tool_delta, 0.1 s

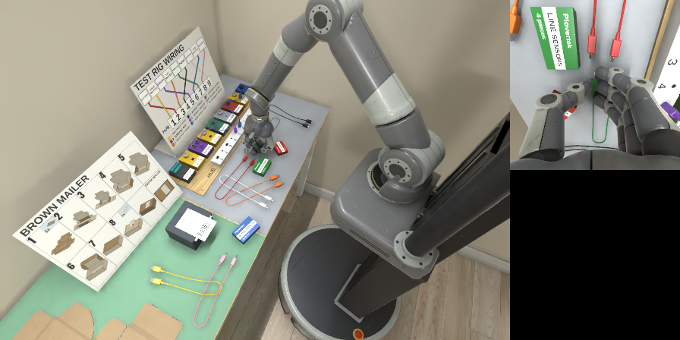R 19 953 790, 1 100 -1, -87 1 50, 8, tips 0 -18 176, 30 9 177, 0 13 179, -30 8 177. Base. Camera 1777, 0 82 58, 100 0 0

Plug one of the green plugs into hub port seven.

R499501483499499498492t500505498i500500500m500496499r500501500 B500500500
